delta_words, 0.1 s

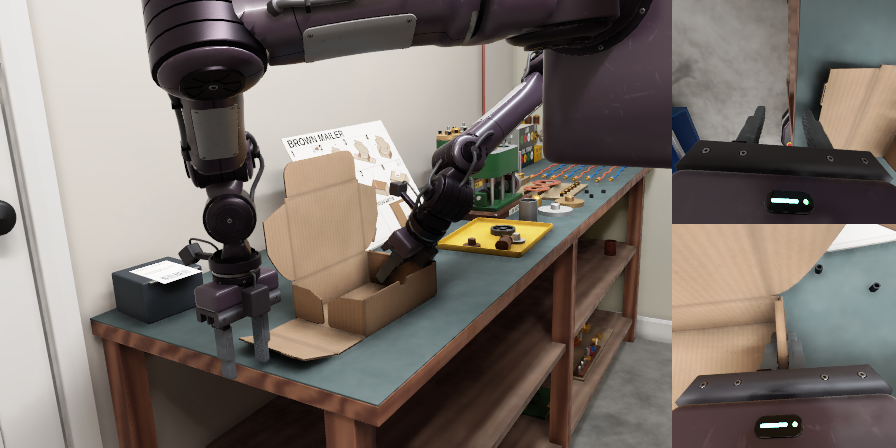R 72 373 1098, -50 75 42, 64 0 77, 9. L -148 379 779, 0 100 0, 64 0 76, 50. Base. Camera 397, -1 24 97, 100 6 0

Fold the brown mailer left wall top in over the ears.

R down 11 near 1 tipaway 1 tipleft 1 close 3 L right 6 down 2 away 7 B500500500
